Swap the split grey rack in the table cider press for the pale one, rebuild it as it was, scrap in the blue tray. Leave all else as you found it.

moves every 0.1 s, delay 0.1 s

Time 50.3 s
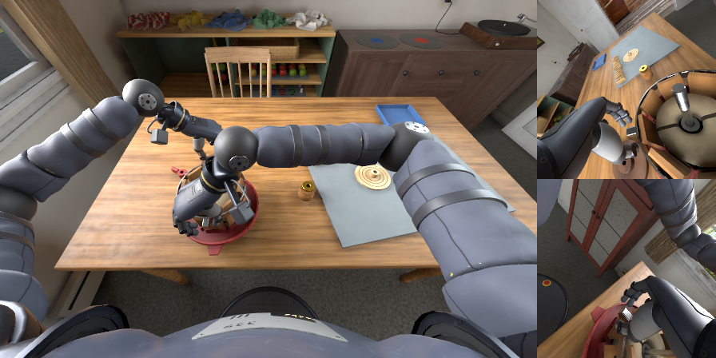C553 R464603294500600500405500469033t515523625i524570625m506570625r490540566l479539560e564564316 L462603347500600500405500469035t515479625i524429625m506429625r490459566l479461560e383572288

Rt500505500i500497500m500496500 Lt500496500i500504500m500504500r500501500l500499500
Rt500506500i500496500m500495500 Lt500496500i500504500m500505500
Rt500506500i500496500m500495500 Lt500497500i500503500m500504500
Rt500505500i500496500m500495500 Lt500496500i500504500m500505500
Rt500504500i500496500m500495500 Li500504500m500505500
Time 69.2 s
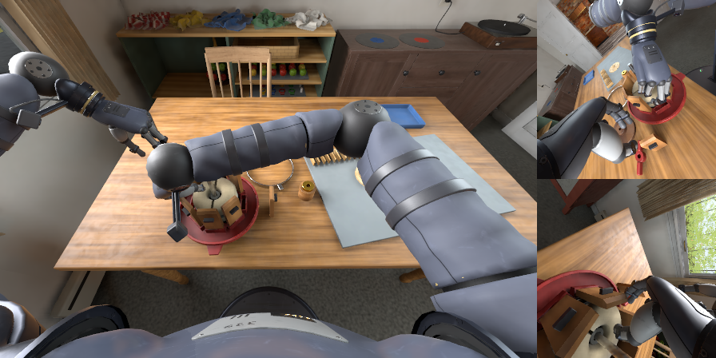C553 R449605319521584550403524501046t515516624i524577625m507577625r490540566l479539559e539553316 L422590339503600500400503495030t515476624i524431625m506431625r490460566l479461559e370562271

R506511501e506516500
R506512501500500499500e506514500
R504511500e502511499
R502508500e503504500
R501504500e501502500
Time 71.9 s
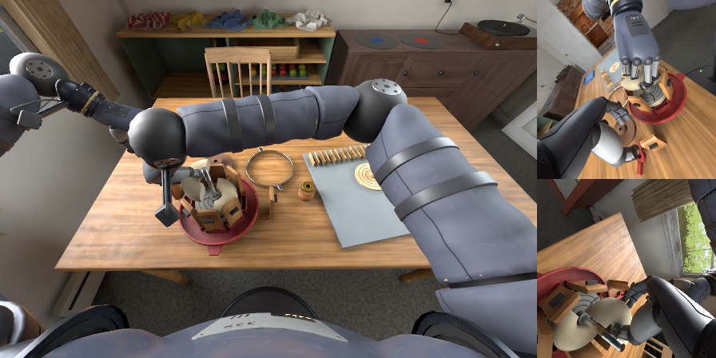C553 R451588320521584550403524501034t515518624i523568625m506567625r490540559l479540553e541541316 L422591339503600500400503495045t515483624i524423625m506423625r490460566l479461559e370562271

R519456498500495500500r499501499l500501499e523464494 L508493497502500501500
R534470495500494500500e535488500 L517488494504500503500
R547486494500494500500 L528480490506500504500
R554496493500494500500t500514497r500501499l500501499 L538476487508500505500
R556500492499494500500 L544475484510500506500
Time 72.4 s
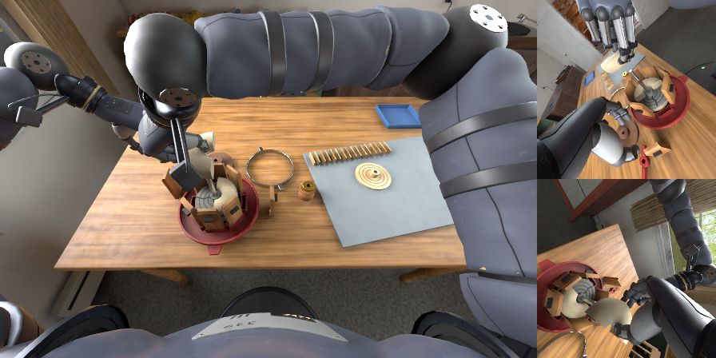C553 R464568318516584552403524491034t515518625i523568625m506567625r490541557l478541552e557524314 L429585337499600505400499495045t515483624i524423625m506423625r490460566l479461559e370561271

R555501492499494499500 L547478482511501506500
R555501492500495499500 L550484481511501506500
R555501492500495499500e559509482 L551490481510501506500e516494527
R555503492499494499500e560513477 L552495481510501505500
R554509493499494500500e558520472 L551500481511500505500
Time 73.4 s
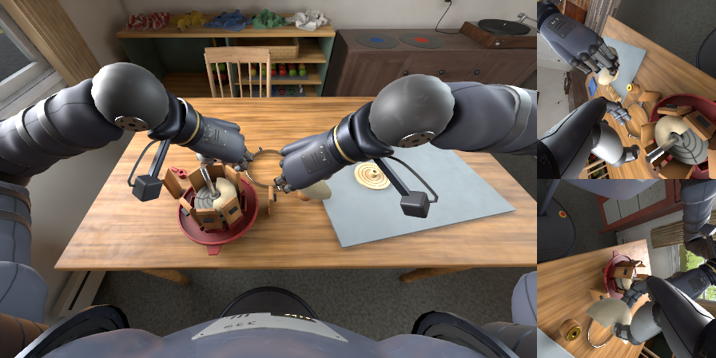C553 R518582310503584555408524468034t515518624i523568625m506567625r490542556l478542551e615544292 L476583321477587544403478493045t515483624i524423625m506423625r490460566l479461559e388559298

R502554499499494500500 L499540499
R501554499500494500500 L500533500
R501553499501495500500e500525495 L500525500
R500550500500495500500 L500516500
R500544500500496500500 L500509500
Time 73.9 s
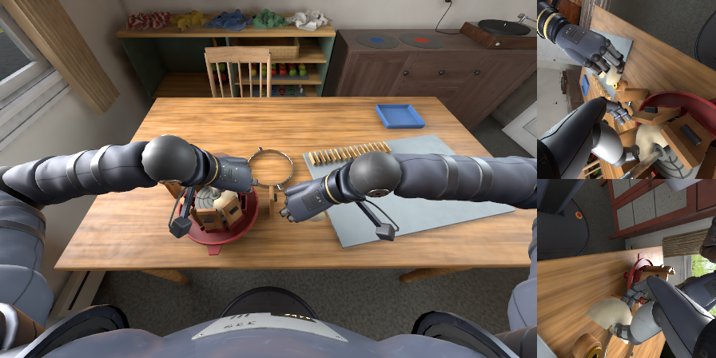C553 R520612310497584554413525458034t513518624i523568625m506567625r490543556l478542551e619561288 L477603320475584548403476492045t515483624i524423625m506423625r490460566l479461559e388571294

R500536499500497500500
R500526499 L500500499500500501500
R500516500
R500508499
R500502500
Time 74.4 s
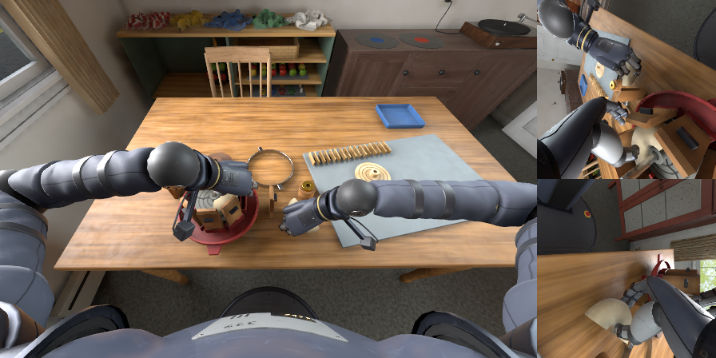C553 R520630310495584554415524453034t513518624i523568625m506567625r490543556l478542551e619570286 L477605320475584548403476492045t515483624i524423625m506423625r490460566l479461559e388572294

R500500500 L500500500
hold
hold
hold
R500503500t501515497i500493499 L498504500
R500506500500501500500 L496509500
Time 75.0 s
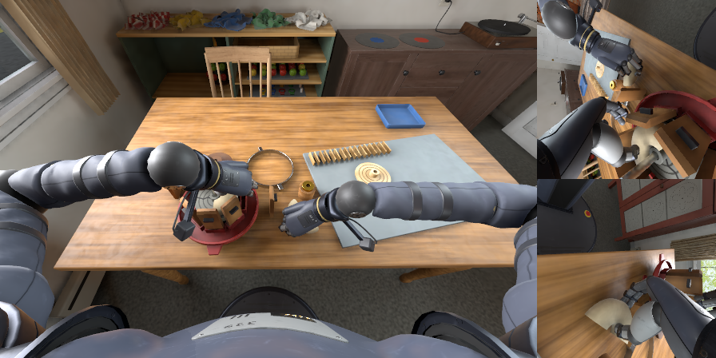C553 R520631310495584554415524454034t513518624i523568625m506567625r490543556l478542551e619570286 L477605320475584548403476492045t515483624i524423625m506423625r490460566l479461559e388572294

R500507500 L494512501501499500500
R500506500 L494513501
L496511500
L498508500
hold
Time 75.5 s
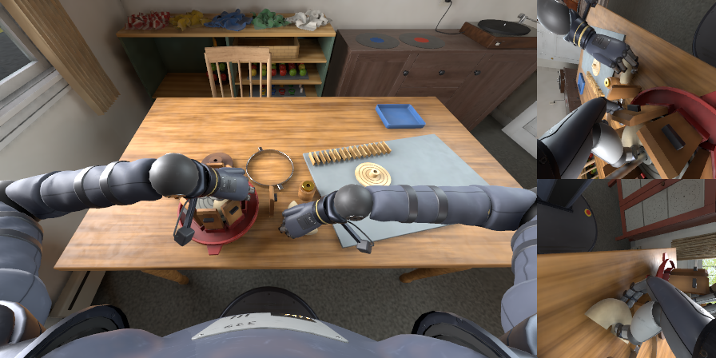C553 R520634310495584554414524454034t513518624i524568626m506567625r490543556l478542551e618572285 L474611321474584548403476491046t515484624i524423625m506423625r490460566l479461559e385574290

hold
L499502501
Lt502500501
R500500500t501511498i499494499m500495498 Lt501500501i500504500m500504500
Rt500504500i500498500m500498500 Li500505500m500505500
Rt500499500i500501500m500501500 Lt501500500i500505500m500505500
Rt500498500i500502500m500502500 Li500505500m500505500
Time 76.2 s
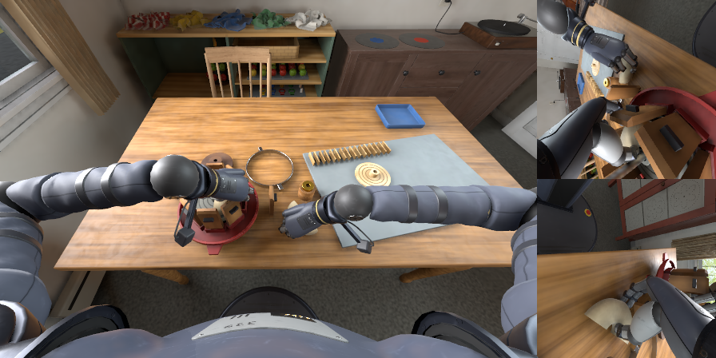C553 R520634310495584554414524454035t514518624i524568626m507567626r490543556l478542551e618572285 L474612321474584549403476491042t514484625i524426625m506426625r490460566l479461559e385575290

Rt500497500i500503500m500503500 Li500505500m500505500
Rt500496500i500504500m500504500 Li500505500m500505500
Rt501494500i500510500m500511500r500498503l501498502 Lt501499500i500501500m501500500
Rt501498500r500498506l500499503 Lt502493499i500503499m500501499
Rt501500500r500500505l500499504 Lt502487498i499505498m500504498r500500497l500500497
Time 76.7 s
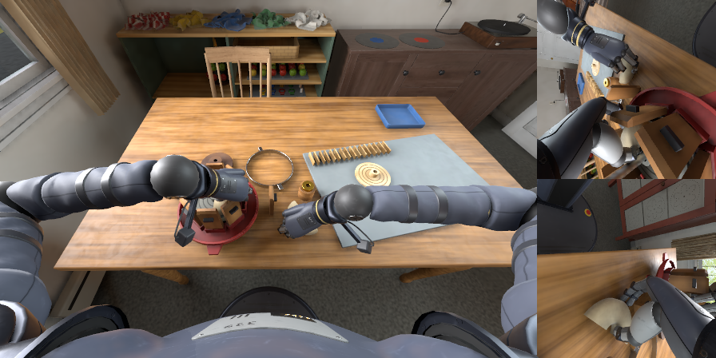C553 R520634310495584554414524454047t514513625i524575626m507574626r490542557l478542551e618572285 L474612321474584549403476491038t514484624i524431626m506432625r490460566l479461559e385575290

Rr500500503l500499503 Lt502484498i499508498m500506498l501500497
R500499500t501501500r500500502l501497504 L500500500r500500497
R500494500r500500502l501498503 L502495500r500500497l501499498
R500486501r500500502l501500503 L503487500l501500498
R499473501500502501500r500500502l500500502 L502474500m499506498r500500497l500500498
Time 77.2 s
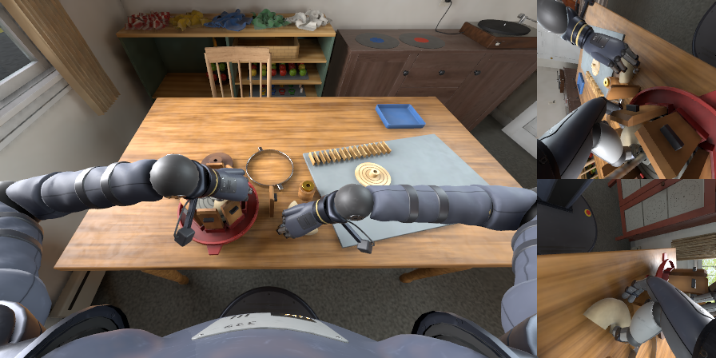C553 R520633310495584554414524454053t515513624i524580626m507580626r490541563l479538557e618571285 L474611321474584548403476491035t514481624i524431625m507432625r490460562l479461556e386574290

R498462502499505502500l500500501 L501463500r500500497l500500498
R496457505497510504500r500499501l500500501 L500456500
R494456507495514506500r500499501 L500454500r500499498l500499498e504472512
R494457508494515507500 L500451500e505469512
R494459508494516507500 L499449501
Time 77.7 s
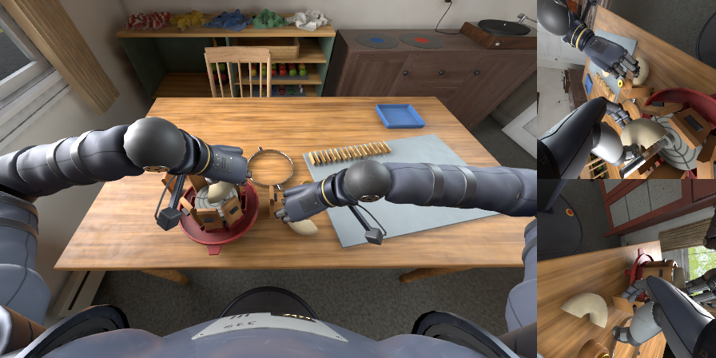C553 R519613312497586551408517466053t515513624i524580626m507580626r490540565l479539559e619564287 L475592321475584548403476491035t515481624i524431625m506432625r491460558l479460553e387564296

R494460507494516507500 L490454504r499499499l500499499
R494461508495516507500e498482506 L478463508
R493461508495516507500 L464479513
R493460508494516506500 L454493518t500487497r500499499
R494461508494516507500 L450502520
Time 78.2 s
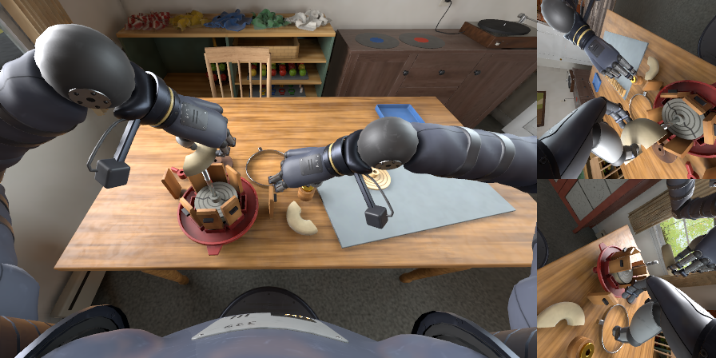C553 R515591316499591542400502495053t515513624i524580626m507580626r490540566l479539560e618555290 L466570324475584548403476491035t515481624i524431625m506432625r490459557l478459551e382553292

R494462508495516507500 L450507520
R495461508495516507500 L452512518
R495461507495515507500 L453516518
R495461508495515507500 L457521517
R494461508494516507500e490476506 L462523515
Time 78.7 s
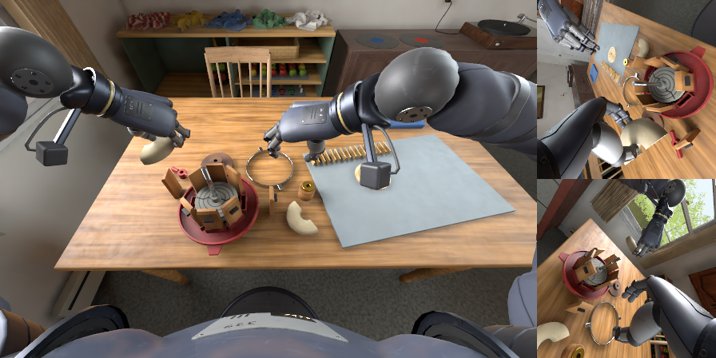C553 R512569320498595532404489525053t515513624i524580626m507580626r490540566l479539560e614545294 L439575335475584548403476491035t514481624i524431625m506432625r490458556l478459551e368556270

R494463508494516506500 L469521511
R493468507495516506500 L476517508
R490476505495516507500 L485511506
R487484504495516507500 L491507504
R483494503495516507500
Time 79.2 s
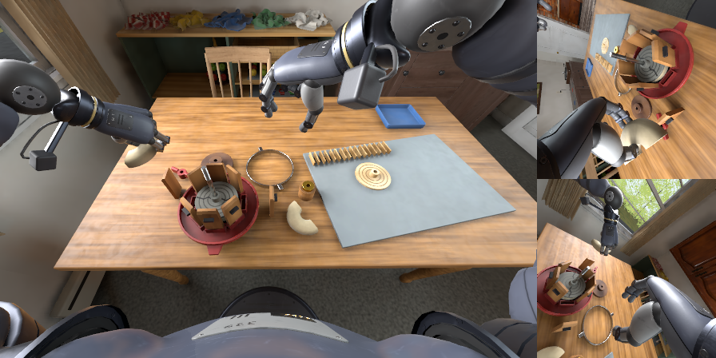C553 R508551324494597523418482554053t515513624i524580626m507580626r490540566l479539560e608534298 L423585341475584548403476491035t514482624i524431625m506432625r490458556l478459551e365556259

R480504502494516507500
R477514500494516507500
R475523499495516507500
R474528498495516507500
R473530497495516507500
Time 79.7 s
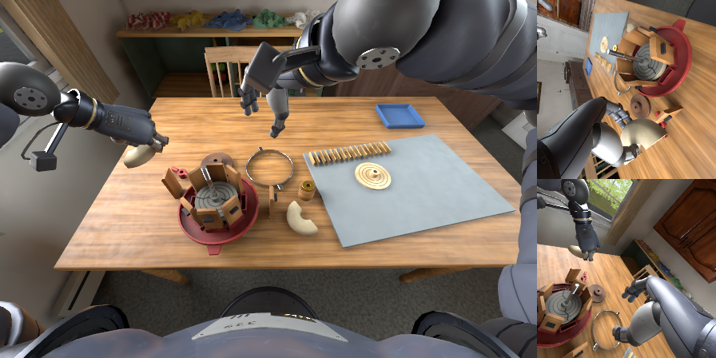C553 R496555324487598515441480578053t515513624i524580626m507580626r490540566l479539560e596531305 L422586341474584548403476491035t514482624i524431625m506432625r490458556l478459551e364556258

R473531497495516507500
R473530497494516507500e467510515
R474530497494516507500
R474531497495516507500
R473531497495516507500
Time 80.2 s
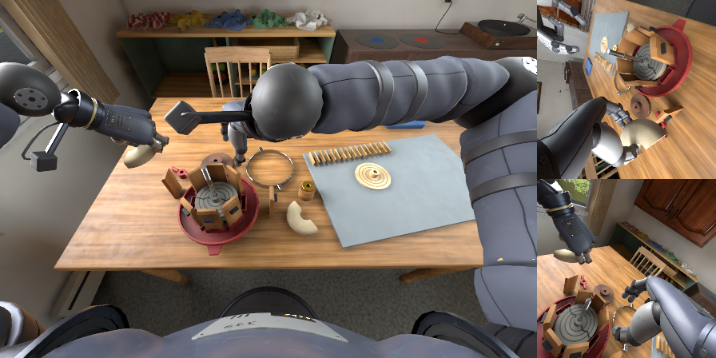C553 R481572322478597510470484594053t515513624i524580626m507580626r490540566l479539560e578537314 L422586341474584548403476491035t514482624i524431625m506432625r490458556l478459551e364556258

R473532497495516507500 Lt499487498r500499499
R473534497495515507500
R475536497495514507500e467523503
R483540498496510505500 Le500499500
R492542499498505502500
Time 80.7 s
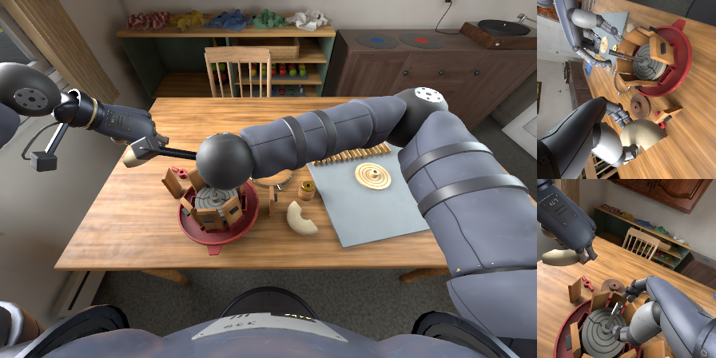C553 R466590321468594508500491600053t515513624i524580626m507580626r490540566l479539560e558550318 L422586341474584548403476491035t513482624i524431625m506432625r490457556l478459551e364556258

R498537499
R501530499
R501520500 Lt502486498
R501512500
R500505500
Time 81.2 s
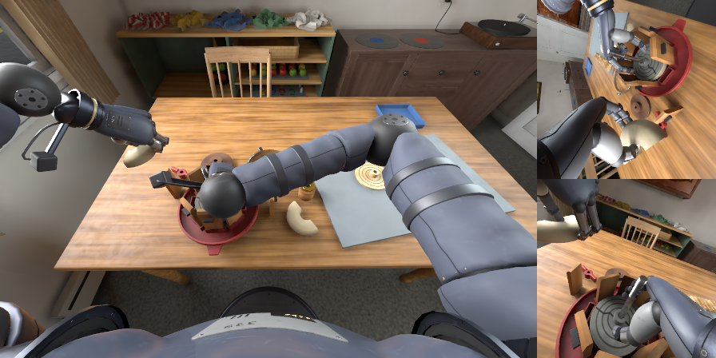C553 R463608321466594508505493600053t515513624i524580626m507580626r490540566l479539560e555561317 L422586341474584548403476491035t513482624i524431625m506432625r490457556l478459551e364555258

hold
hold
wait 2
R500505500t500505500i499495500m500495500
R501510500
R501511500t500503499i500498499m500498499
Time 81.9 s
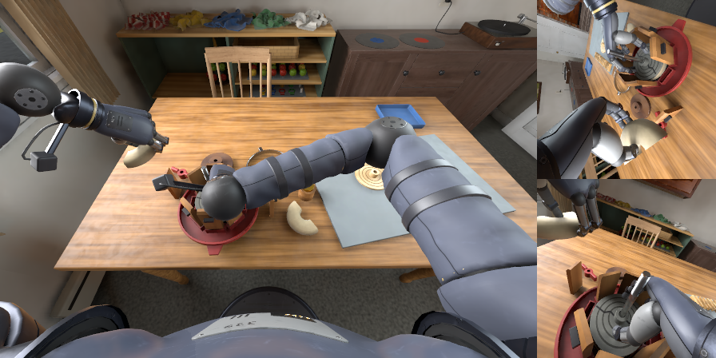C553 R463611321466594508505493600051t515514625i524579626m507579626r490540566l479539560e555562317 L422586341474584548403476491035t514482624i524431625m506432625r490457556l478459551e364555258

R501509500t500507499i500496499m499496499r500500499l500501499e501502500
Rt500501500i500499500m500499500r500500501l501500500
R500501500r500500501
Ri500501500
hold
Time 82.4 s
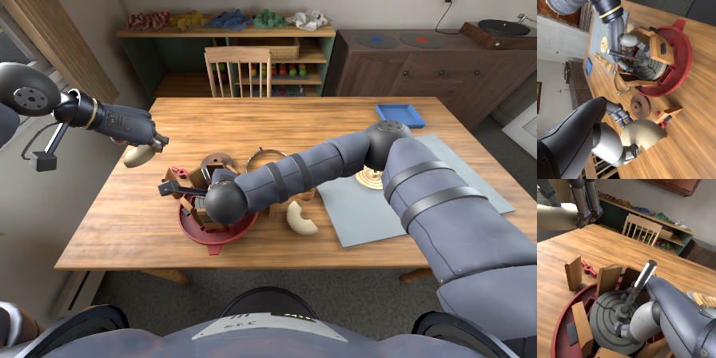C553 R464614321466594508505493600041t515519624i524575625m507575625r490540566l479539560e555564317 L422586341474584548403476491035t514482624i524431625m506432625r490457556l478459551e364555258

Rt500503500i500495500m500496500
Rt500505500m500495500
Ri500495500m500495500
Rt500504500i500494500m500495500
Rt500504500i500494500m500495500
Ri500494500m500495500
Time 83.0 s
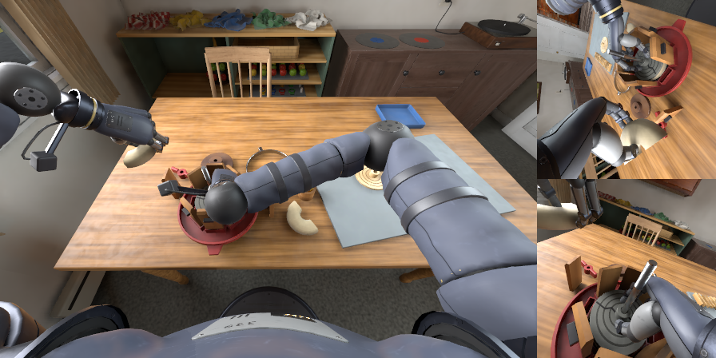C553 R464614321466594508505493600029t515524624i524567626m507568625r490540566l479539560e555564317 L422586341474584548403476491035t514482624i524431625m506432625r490457556l478459551e364555258

Rt500501500i500494500m500495500
Rt500499500i500494500m500494500
Ri500499500m500494500
Rt500501500i500498500m500499500
Rt501512498i499494498m499497498r500500499l500500499
Rt502522494i498489496m499492496r500500497l500500497
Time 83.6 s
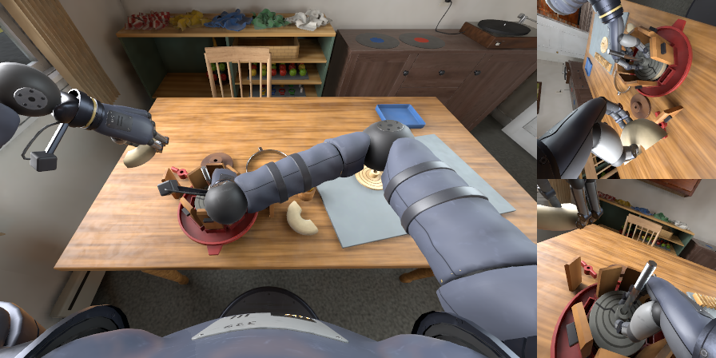C553 R464614321466594508505493600024t515523625i524562626m507562626r490540566l479539560e555563317 L422586341474584548403476491035t514482624i524431625m506432625r490457556l478459551e364555258

R500499500t502528491i498486495m499488495
R500494500t502526491m499489495r500500497l501500497
R500487500i498486495m499488495r500500497l501501497
R500476500r500500497
R501466500r500500497l500500498e500481502
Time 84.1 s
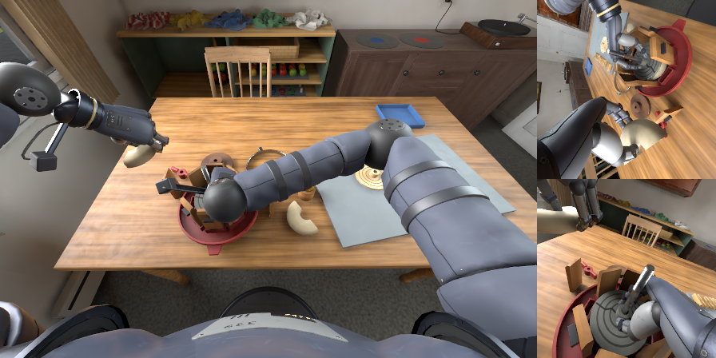C553 R463612321466594508505493600018t515527624i525560626m506561625r490540562l479539556e555562317 L422586341474584548403476491035t514482624i524431625m506432625r490457556l478459551e364555258

R501459500m500487494r500500497l500500498e499475502
R500457500e500475502
R500456500e499477501
R501455500r499501498l500501499e499477500 Le500500500
R501455500e498477499
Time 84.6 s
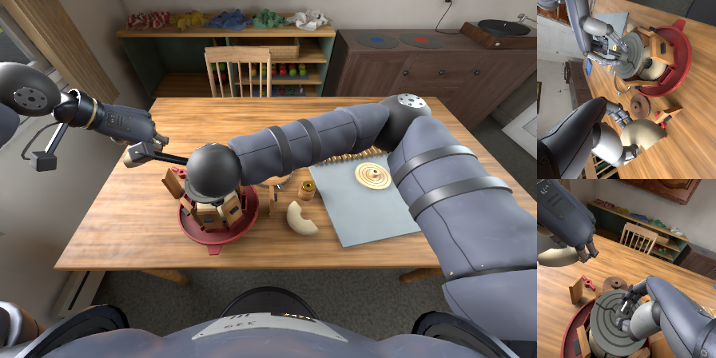C553 R463590321467594508505493600018t515527624i525559625m506561625r491540558l479540553e555551318 L422586341474584548403476491035t514482624i524431625m506432625r490457556l478459551e364555258

R503457502e502479499
R512467510500502501500r500501499l500501499e513484499
R522479520500503501500e525491499
R532490529500504500500e533499498 Lm500505499
R538498534501505500500r500502499e538503496
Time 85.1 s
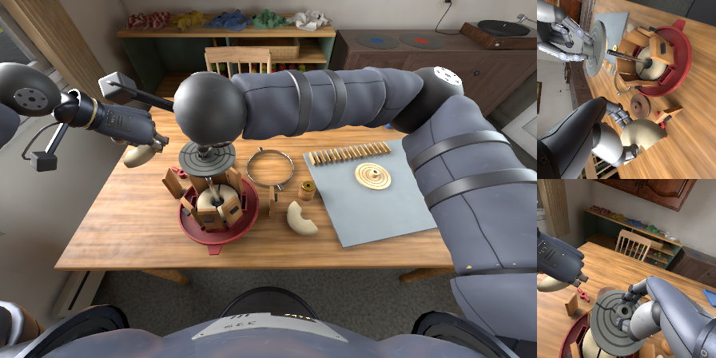C553 R469571326466594509507493599018t515527624i525559625m506561625r490541557l478541551e560541317 L422586341475584548403476491035t514482624i524431625m506432625r490457556l478459551e365556258

R540505536501506500500e539506494
R539509536500506500500 Le500498500
R538513535500505500500
R538517534500505500500
R538520533500506500500
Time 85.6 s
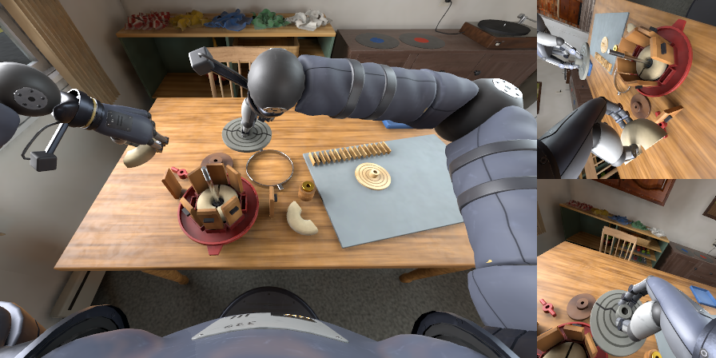C553 R489574345467594513517493598018t515527624i525559625m506561625r490543556l478541551e581545314 L422586341474584548403476491035t514482624i524431625m506432625r490457556l478459551e364556258

R537521533500506500500
R536521533501505500500
R536521532501505500500
R536521532500506500500
R536521533500506500500e515508491
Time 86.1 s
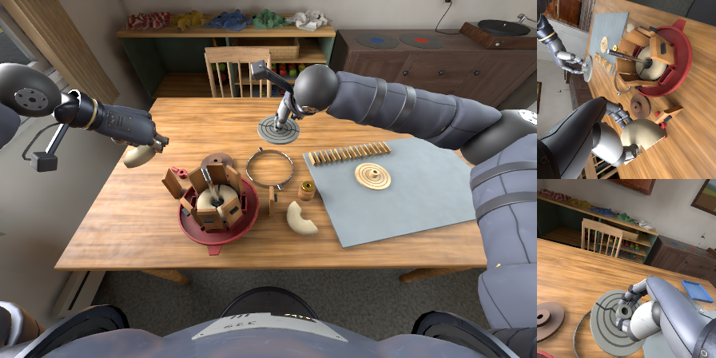C553 R510586364469594516527493596018t515527624i525559625m506561625r490543556l478541551e595553308 L422586341474584548403476491035t514482624i524431625m506432625r490457556l478459551e364556258

R536521533500506500500e514508491
R536521533501505500500e510508493
R536521533501505500500i496486495
R536521532500506500500
R534520531500505500500
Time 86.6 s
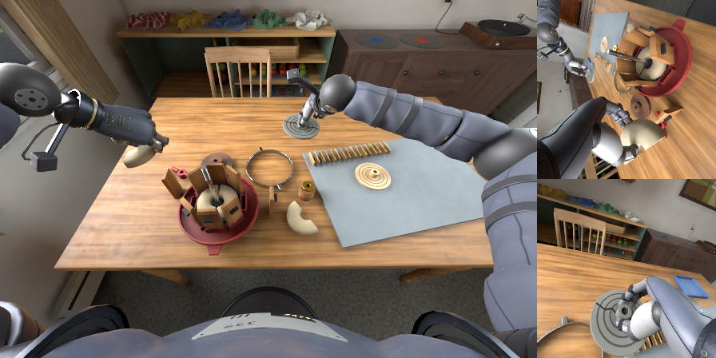C553 R530598382471594519537493593018t515527624i524559626m506561625r490543556l478541551e602558304 L422586341474584548403476491035t514482624i524431625m506432625r490457556l478459551e364556258

R532518529501505500500
R527515524501504500500
R520512518501503500500
R513508512500503500500e498500501
R508504507
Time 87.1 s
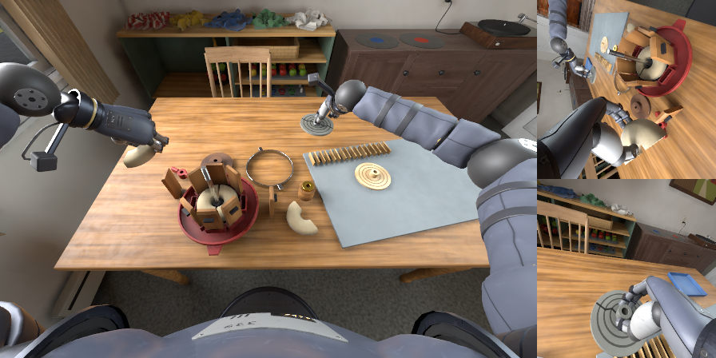C553 R546607397472594521544493589018t515527624i523560626m506561625r490543556l478541551e602563303 L422586341474584548403476491035t514482624i524431625m506432625r490457556l478459551e364556258

R504500503
R501500500
hold
hold
B499500497
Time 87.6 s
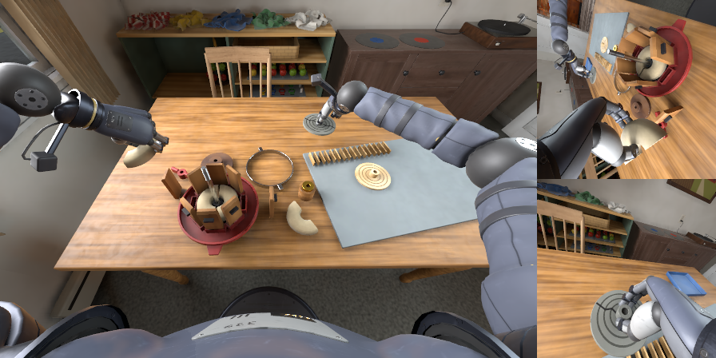C553 R548608399472594522546493589018t515527624i523560626m506561625r490543556l478541551e602562303 L422586341474584548403476491035t514482624i524431625m506432625r490457556l478459551e364556258

B497500490
B493500478
R502499499 B489500467
B485501458
R502499498 L502499499 B482501450
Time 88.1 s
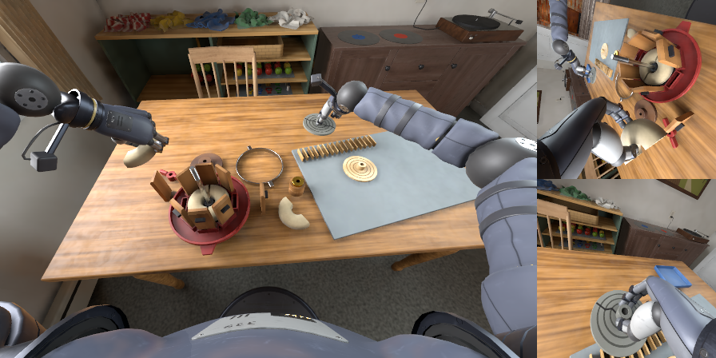C553 R548609399472594522546493589018t515527624i523560626m506561625r490543556l478541551e600562306 L422586341475584548403476491035t514482624i524431625m506432625r490457556l478459551e364556256

B480501443
R500499499 B478501437
B477501431
R501499499 B476502427
L501498500 B475502424
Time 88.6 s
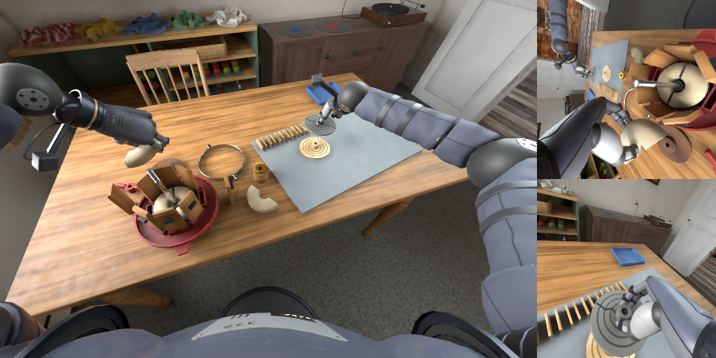C553 R549609399472594522546493589018t515527624i523560626m506561625r490543556l478541551e599562307 L422587342474584548403476491035t514482624i524431625m506432625r490457556l478459551e363556256

B475502426
L500499499 B476502429
B477501431
B479501436
B481501442
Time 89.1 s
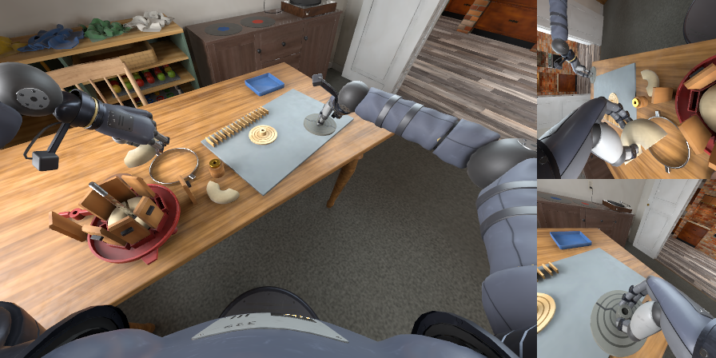C553 R549608399472594522546493589018t515527624i523560626m506561625r490543556l478541551e600562307 L422586342474584548403476491035t514481624i524431625m506432625r490457556l478459551e363556257

B484501449
B487501459
L498500500 B491501470
R498500501 L498500500 B495501481
hold
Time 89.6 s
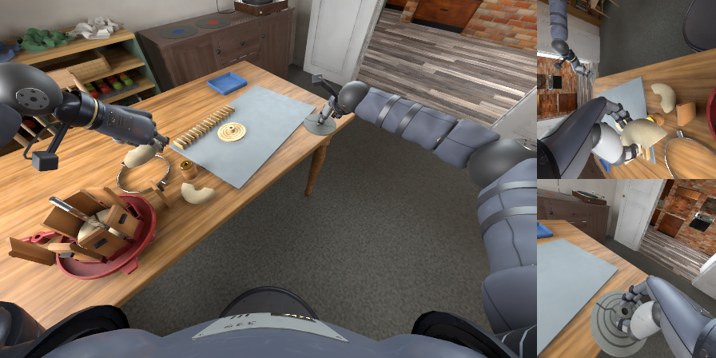C553 R549608399472593522546493589018t515527624i523560626m506561625r490543556l478541551e601562304 L422586342474584548403476491035t514481624i524431625m506432625r490457556l478459551e364556258

R498500501 L499500500 B505500500
L499500499 B514501507
Rt501525491 B524501514
B533501518
B542501522
